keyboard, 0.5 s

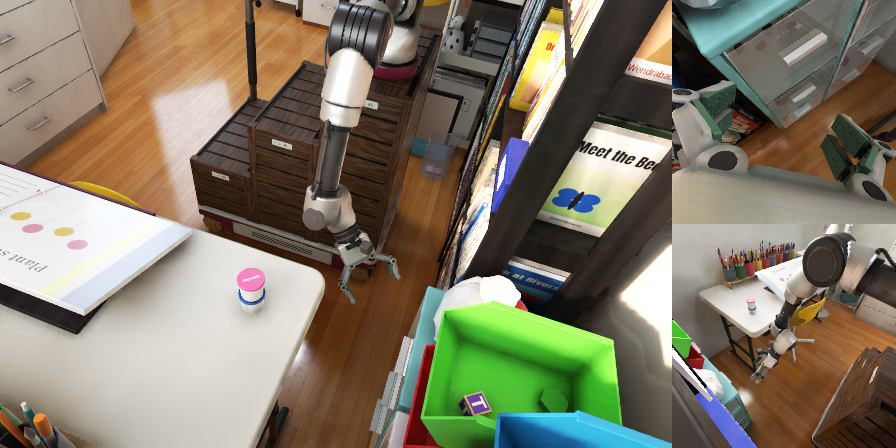R 184 916 645, 51 71 -49, -86 35 -38, 112. Camera 1492, 7 73 68, 100 -9 0

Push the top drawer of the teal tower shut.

esc
